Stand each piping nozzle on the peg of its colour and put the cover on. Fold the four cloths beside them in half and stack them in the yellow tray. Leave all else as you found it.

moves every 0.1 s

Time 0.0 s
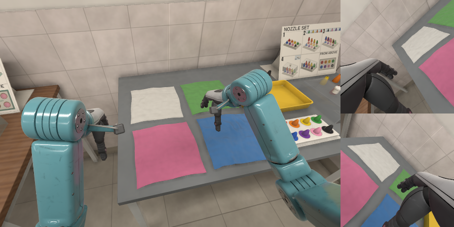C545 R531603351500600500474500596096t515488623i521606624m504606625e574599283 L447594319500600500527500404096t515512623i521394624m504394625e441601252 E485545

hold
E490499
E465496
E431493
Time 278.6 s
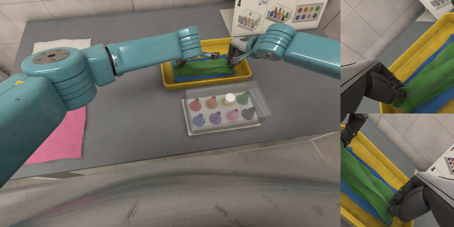C566 R553620359500600503485497599000t516534624i522546624m505544624e611558286 L505620358499600503514503401000t516462625i521450626m505452625e446559294 E491566

R499503507 L499502509
R499503507 L499503509
R499503507 L498503509
R499503507 L499502509
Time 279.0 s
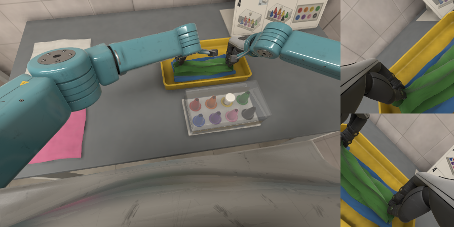C566 R552621362500600503485497599000t516534624i522546624m505544624e609559287 L504621362499600503514503401000t516462625i521450626m505452625e449559294 E491566

R499503506 L499502509
R499503505 L499502508
R500502504 L499502505
R500501503 L500501503
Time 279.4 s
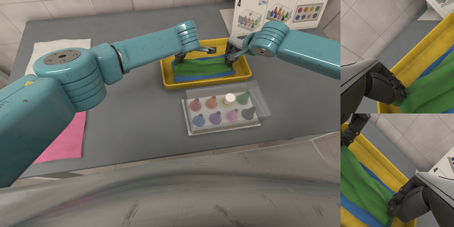C566 R552622364500600503485497599000t516534624i522546624m505544624e608560288 L504622365499600503514503401000t516462625i521450626m505452625e452558294 E491566

L500501502
hold
hold
hold
R500496501 L499496500
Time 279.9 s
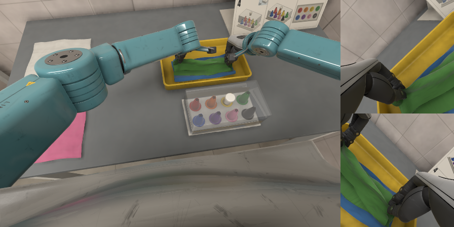C566 R552622364500600503485497599000t516534624i522546624m505544624e608560289 L504622365499600503514503401000t516462625i521450626m505452625e452558293 E491566

R500491502 L499492500
R500485504e502491503 L500487500
R500482504 L501485500501500500500
R499480505 L501483500
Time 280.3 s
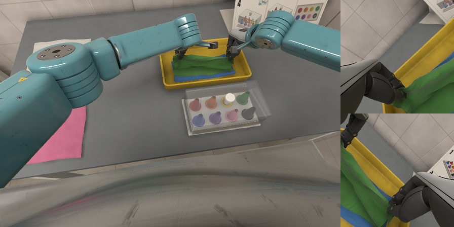C566 R552617365500600503485497599000t516534624i522546624m505544624e608557290 L504617365499600504514504401000t516462625i521450626m505452625e450556295 E491566

R499480505501500501500 L500483499
R499481505 L500483499
R500480504 L500484498501500500500
R500480504 L501484496e494491504
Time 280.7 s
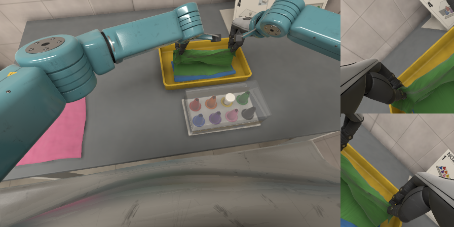C566 R551607367499600504485496599000t516534624i522546624m505544624e609554291 L504609364499600505514505401000t516462625i521450626m505452625e448554296 E491566

R500480504 L501484496
R500481503501500500500 L501485495
R500480501 L501485493
R500480498 L501485492
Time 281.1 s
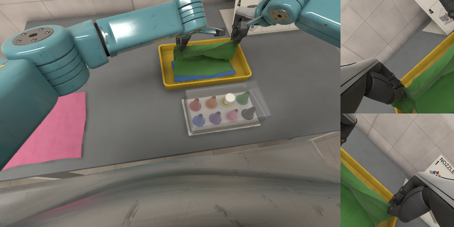C566 R551600368499600505485495599000t516534624i522546624m505544624e609551291 L505603362499600505514505401000t516462625i521450626m505452625e445551297 E491566

R500480496 L501485492
R501481495 L501486492
R501481494 L501486493
R501481494 L501486492
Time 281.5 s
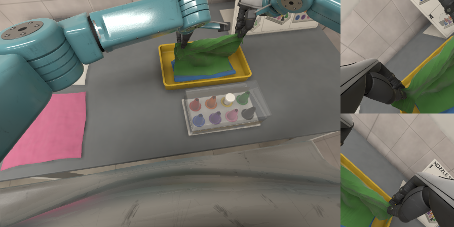C566 R552590366499600505486495599000t516534624i522546624m505544624e611548291 L505596359499600505514505401000t516462625i521450626m505452625e443549298 E491566

R501481494 L501485492
R501481494 L501485492
R501481493 L501486492e497490502
R501481493 L501486492e497485503
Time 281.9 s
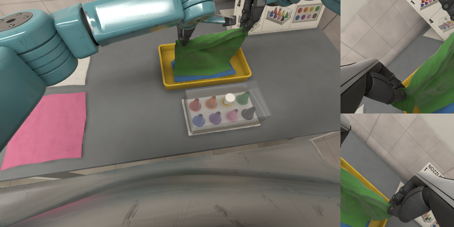C566 R552583363499600505485495599000t516534624i522546624m505544624e612546290 L506590355499600505514505401000t516462625i521450626m505452625e442546299 E491566

R501481493 L501486492e497483504
R501482493e503490499 L501486491e497486503
R501482492 L501486491
R502482491 L502486491
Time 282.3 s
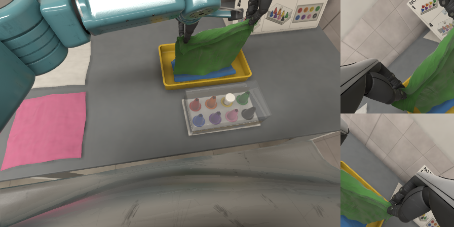C566 R553575360499600505486495599000t516534624i522546624m505544624e614542289 L506585352499600505514505401000t516462625i521450626m505452625e440540300 E491566

R502483490 L502487490
R502484489 L502488489e498488501
R502484488 L501489488e498483502
R502486486 L501491487e498487501
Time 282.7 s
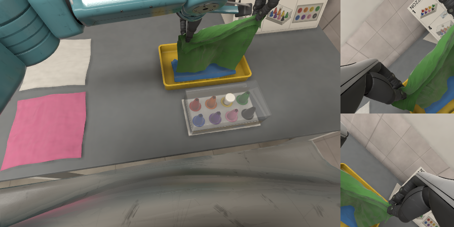C566 R553567355499600505485495599000t516534624i522546624m505544624e616539287 L507579346499600505514505401000t516462625i521450626m505452625e440535301 E491566

R502489484 L502494485
R502492482 L502497484
R503496481 L502499484
R503499483 L502500486e499497500
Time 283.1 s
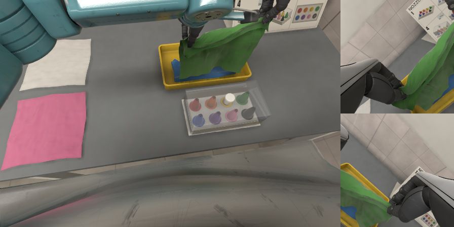C566 R554565347499600505486495599000t516534624i522546624m505544624e619537283 L508578340499600505514505401000t516462625i521450626m505452625e439534301 E491566

R503500485 L502501488e499493500
R502501488 L501501490e499492500
R501501492 L501500493e499493500
R500500496 Le500496500
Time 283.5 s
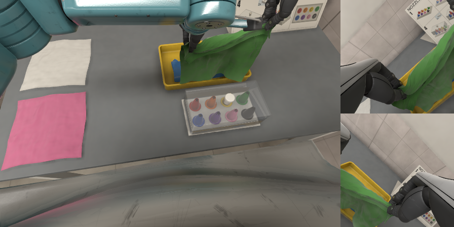C566 R555565343499600505485495599000t516534624i522546624m505544624e621536280 L508578336499600505514505401000t516462625i521450626m505452625e439532301 E491566

L500500499
hold
hold
hold
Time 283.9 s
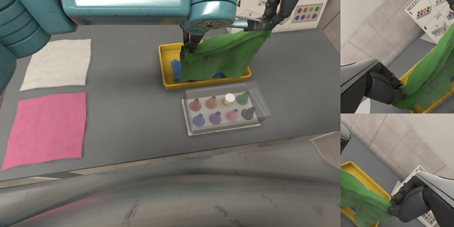C566 R555565343499600505486495599000t516534624i522546624m505544624e621536280 L508578336499600505514505401000t516462625i521450626m505452625e439531301 E491566

hold
hold
hold
hold
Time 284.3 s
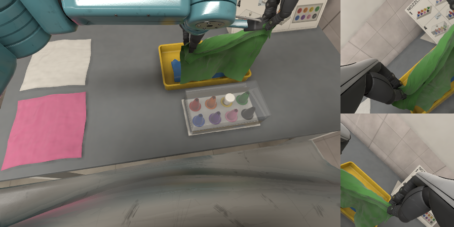C566 R555565343499600505486495599000t516534624i522546624m505544624e621536280 L508578336499600505514505401000t516462625i521450626m505452625e439531301 E491566

hold
hold
hold
R500503500 L500503501
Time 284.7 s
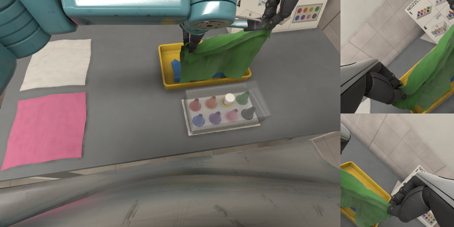C566 R555565343499600505486495599000t516534624i522546624m505544624e621536280 L508578336499600505514505401000t516462625i521450626m505452625e439531301 E491566

R500505501 L500506501
R501508501 L500508501
R500509502 L500510501
R500510502 L499511502
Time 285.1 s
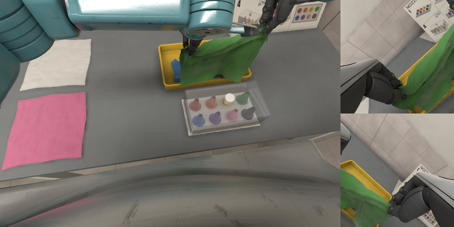C566 R555569343499600505485495599000t516534624i522546624m505544624e621536279 L508582337499600505514505401000t516462625i521450626m505452625e439533301 E491566

R500510503 L499510503
R500509505 L499509505
R499508507 L499508507
R499507509 L498507508
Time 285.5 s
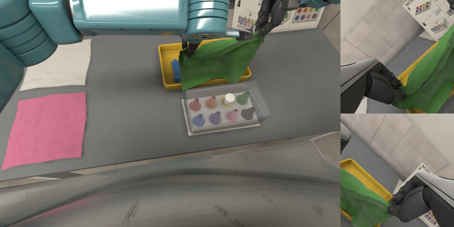C566 R555573346499600505486495599000t516534624i522546624m505544624e620538280 L508586339499600505514505401000t516462625i521450626m505452625e439535301 E491566

R498505509 L498505509
R499504510 L498504510
R499504510 L499504510
R499504510 L499505510
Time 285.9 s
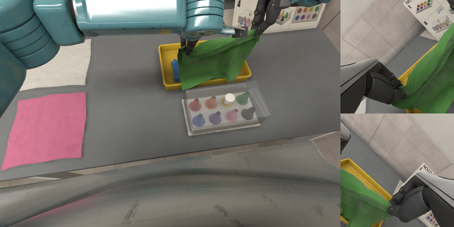C566 R554575350499600505485495599000t516534624i522546624m505544624e619540283 L507588343499600505514505401000t516462625i521450626m505452625e439536300 E491566

R499504509 L499505510
R499504509 L498504509
R498504509 L498504509
R499505510 L498505510
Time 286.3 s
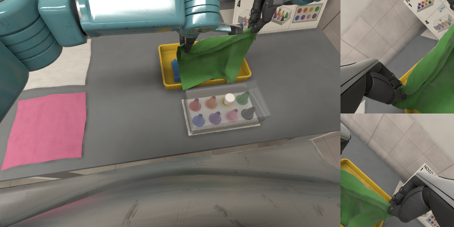C566 R553577354499600505486495599000t516534624i522546624m505544624e617541285 L507590347499600505514505401000t516462625i521450626m505452625e440537300 E491566

R499505510 L499505510
R499505509501500500500 L499505509e502507500
R499505509 L498506508501500500500e500510499
R499506509501500500500 L498506509e500508499
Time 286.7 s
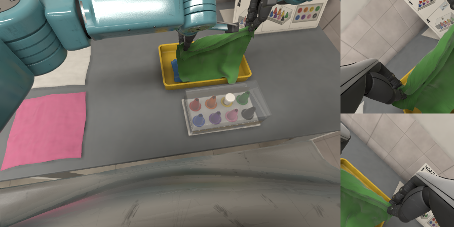C566 R553579358499600506485494599000t516534624i522546624m505544624e615543287 L506592351499600505514505401000t516462625i521450626m505452625e440540300 E491566

R499505509 L498505509501500500500
R499505509501501500500 L499505509
R499504509 L499505509501500501500
R499505508501500500500 L499505508
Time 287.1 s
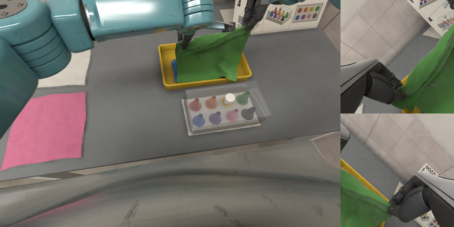C566 R552581362499600507486493599000t516534624i522546624m505544624e614544289 L506594355498600506514507401000t516462625i521450626m505452625e441541300 E491566

R499504507 L499505507501500500500
R500503505501500500500 L499503505
R500502504 L499502504501500500500
hold
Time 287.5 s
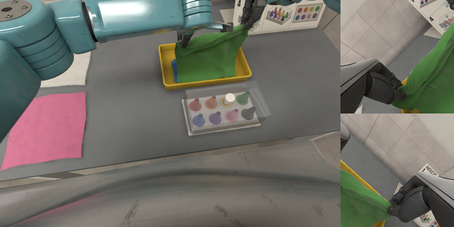C566 R552582364499600508486492599000t516534624i522546624m505544624e613545290 L505595357499600508514508401000t516462625i521450626m505452625e442542300 E491566

hold
hold
hold
hold
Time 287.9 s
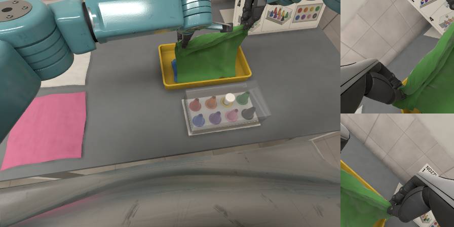C566 R552582364499600508486492599000t516534624i522546624m505544624e613545290 L505595357499600508514508401000t516462625i521450626m505452625e442542300 E491566

hold
hold
hold
hold
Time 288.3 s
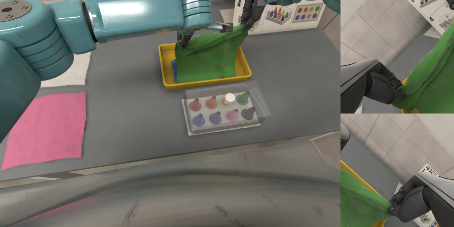C566 R552582364499600508486492599000t516534624i522546624m505544624e613545290 L505595357499600508514508401000t516462625i521450626m505452625e442542300 E491566

R500502502 L499503502500501500500
R499505503 L499506503
R499509505 L499509504500501500500
R500511506 L499510505
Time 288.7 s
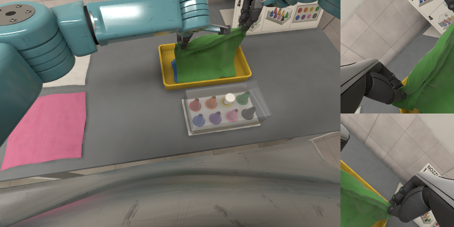C566 R552585365499600508486492599000t516534624i522546624m505544624e612546290 L505598359499600508513508401000t516462625i521450626m505452625e442543299 E491566

R500511506 L499511507500501500500
R499511506 L499511507500502500500
R499511506 L499511506e501512497
R499511506 L499511506500502500500e502513497
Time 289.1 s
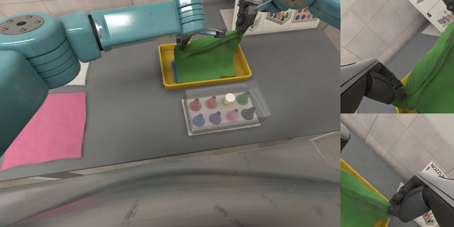C566 R551590368499600508486492599000t516534624i522546624m505544624e610548291 L505602361499600507511507401000t516462625i521450626m505452625e443547299 E491566

R500511506 L499511506
R500511506e497501503 L499511506501501500500
R499511506 L499512506
R499510507 L499512506500502500500
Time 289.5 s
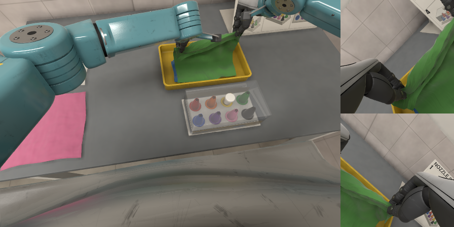C566 R551594371499600508486492599000t516534624i522546624m505544624e609549292 L504607364499600508509508401000t516462625i521450626m505452625e444550298 E491566

R499511506 L499511506
R499511505 L499511506501501500500
R500511505499500500500 L499511505501501500500
R500511506 L499511505501502500500
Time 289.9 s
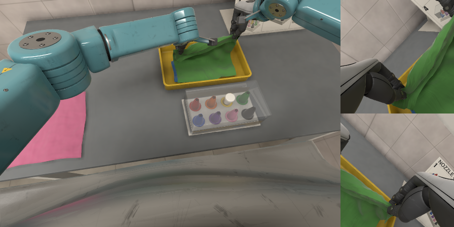C566 R551599373499600507486493599000t516534624i522546624m505544624e607551294 L504612366500600508507508401000t516462625i521450626m505452625e446552297 E491566

R499512506 L499511506
R499512506 L499512506501502500500
R499511506 L499512506
R499510507499500500500 L498511507501501500500
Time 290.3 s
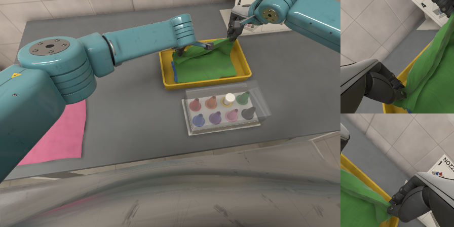C566 R550604376499600506486494599000t516534624i522546624m505544624e605554295 L504617369500600510505510401000t516462625i521450626m505452625e448555296 E491566

R499510507 L498509508501502500500
R499510508 L499509509
R499509508 L499508510501501500500
R499508509 L499507510501502500500
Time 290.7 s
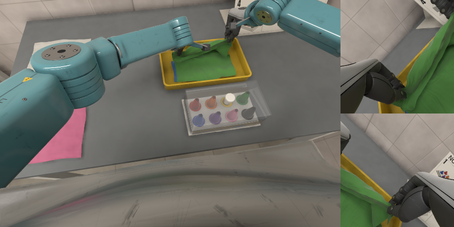C566 R550608379499600505486494599000t516534624i522546624m505544624e602555297 L503620373500599511502511401000t516462625i521450626m505452625e452556294 E491566

R498509509 L498507511501502500500
R498509509 L498507511501502500500
R498508508 L499506509
R499506507499500500500 L499505507501501500500
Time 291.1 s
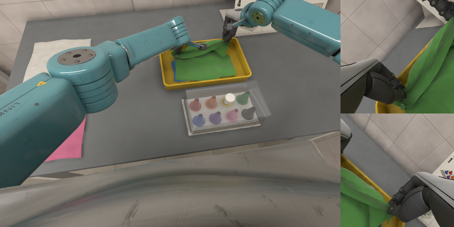C566 R549612383499600505486495599000t516534624i522546624m505544624e599557299 L503623377500599511500511401000t516462625i521450626m505452625e458557292 E491566

R499505505 L499503506502501500500
R499503504 L499503504
L499502502
R500500501
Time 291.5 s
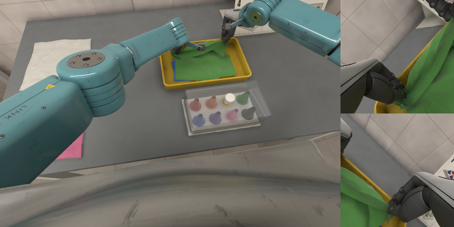C566 R549613384499600504486495599000t516534624i522546624m505544624e597558300 L502624379500599513499513401000t516462625i521450626m505452625e462557291 E491566

hold
hold
hold
hold
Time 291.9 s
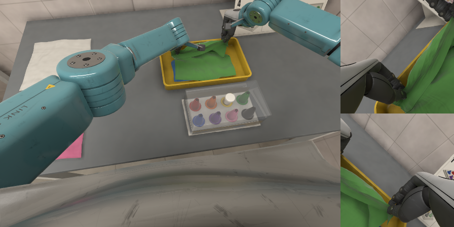C566 R549613384499600505486495599000t516534624i522546624m505544624e597558300 L502624379500599513499513401000t516462625i521450626m505452625e462557291 E491566

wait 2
R500499500 L501500499
R500497499 L501501497499500500500
R499495499 L501501495498500500500
R498494500 L501501494498500500500
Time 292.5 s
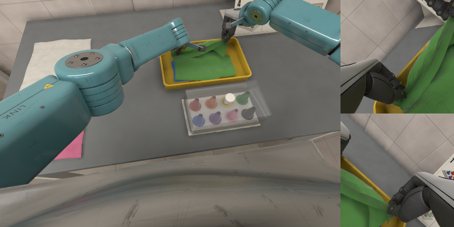C566 R549612384499600505486495599000t516534624i522546624m505544624e597557300 L502624378500599512499512401000t516462625i521450626m505452625e461557291 E491566

R498493500 L500501494498500500500
R499493499 L501501493497500500500
R499494499 L501500493497500501500
R499494499 L501500493497500500500
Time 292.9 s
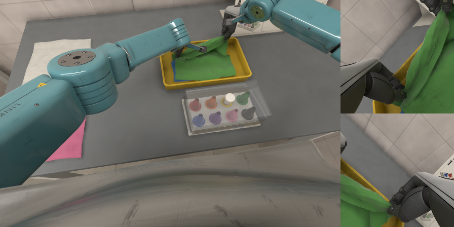C566 R548609384499600505486495599000t516534624i522546624m505544624e597557300 L503625375500600508499508400000t516462625i521450626m505452625e458557292 E491566

R499494499 L501500494497500500500
R499494499 L501500494497500500500
R499494499 L501500493497500500500
R499494498 L500500493497500500500
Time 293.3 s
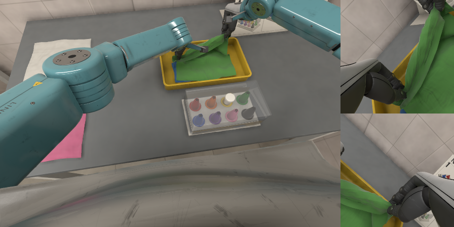C566 R547607383499600505486495599000t516534624i522546624m505544624e598556300 L504625372500600504499504400000t516462625i521450626m505452625e456557293 E491566

R499494498499500499500 L501500494
R500495498 L501501495498500500500
R500497498499500500500 L500501496
R500498498 L500501497498500500500
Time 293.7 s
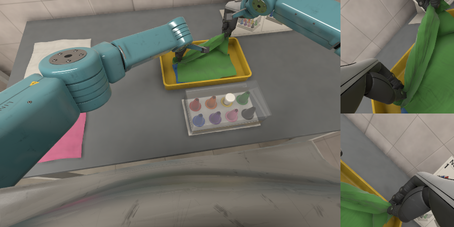C566 R547605382500600503486497599000t516534624i522546624m505544624e598555300 L504625369500600501499501400000t516462625i521450626m505452625e454558293 E491566

hold
hold
L499500500
hold
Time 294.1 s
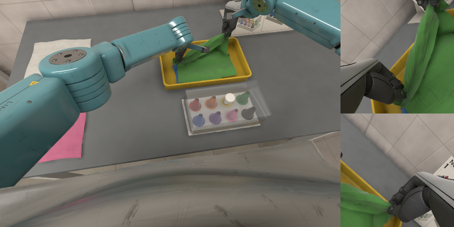C566 R547605382499600503486497599000t516534624i522546624m505544624e598555300 L504625369500600500499500400000t516462625i521450626m505452625e454558293 E491566

hold
hold
L500501501501500501500
R500501501 L499501503
R500502501 L499500505502501500500
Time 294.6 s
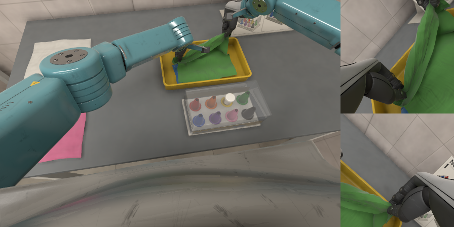C566 R547605382499600503486497599000t516534624i522546624m505544624e598555300 L504625369500600501499501400000t516462625i521450626m505452625e455558293 E491566

R500502501 L499500506503501500500
R500502500 L498500507503500500500
R500502500 L499500507503500500500
R500502501 L499500506503500500500
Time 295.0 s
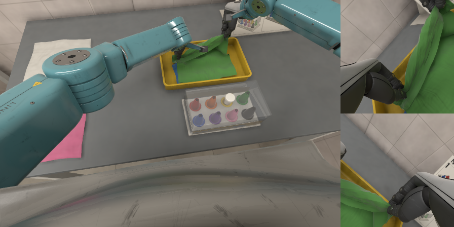C566 R547606382500600503486497599000t516534624i522546624m505544624e598555300 L503625372500600504499504400000t516462625i521450626m505452625e456558293 E491566

R500502501 L499501506503500500500
R500503501 L499501507503500500500
R500503501 L498500507503500500500
R500502500501500500500 L499500506503500500500
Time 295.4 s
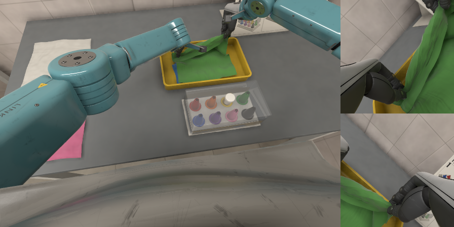C566 R547607383500600503486497599000t516534624i522546624m505544624e597556301 L503625375500600508499508400000t516462625i521450626m505452625e458558292 E491566

R500502500 L499500505502500500500
Re501497501 L500500503502500500500
R500501501 L500500503
hold
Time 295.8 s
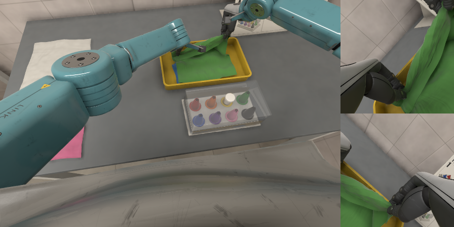C566 R547607383500600504486496599000t516534624i522546624m505544624e597555301 L502625377500599512499512401000t516462625i521450626m505452625e460557291 E491566

hold
hold
hold
hold
R501495496 L500495497
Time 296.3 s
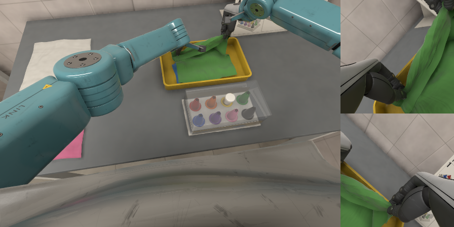C566 R547607383500600504486496599000t516534624i522546624m505544624e597555301 L503624377500599512499512401000t516462625i521450626m505452625e461557291 E491566

R502488492 L501488493499499500500
R504482488 L501481489498498500500
R505478485 L502476486498497500500
R505477484 L502474485498497500500
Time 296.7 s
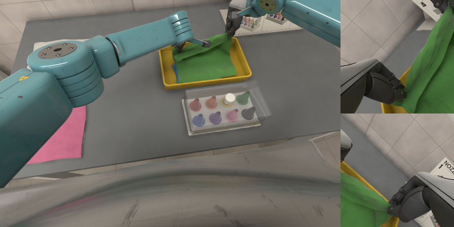C566 R548599377499600504486496599000t516534624i522546624m505544624e602553298 L503616372500600510502510400000t516462625i521450626m505452625e451556295 E491566

R505477484500500500500 L502475485497498500500
R505476483 L501476485497498500500
R505477483500500500500 L502475484497497500500
R504477483 L502475483498497500500
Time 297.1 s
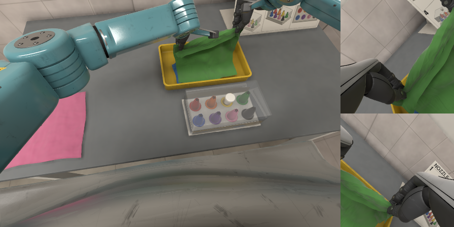C566 R550590370500600505486495599000t516534624i522546624m505544624e608548294 L504605365500600506506506400000t516462625i521450626m505452625e445552297 E491566

R503477483 L502477483498497500500
R503478482 L502477483499497500500
R503478482 L503478482500497500500
R503477482 L503477481500497500500
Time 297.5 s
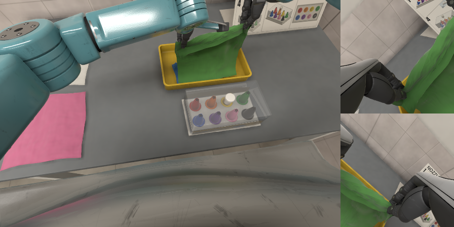C566 R551580362499600505486495599000t516534624i522546624m505544624e612544291 L505595358500600506510506401000t516462625i521450626m505452625e442549298 E491566

R502477483 L502477482499497501500e497482504
R501476485 L501477483499497501500e497476505
R500475487 L500475485e497479504
R495475489 L498474487500499500500e494482503
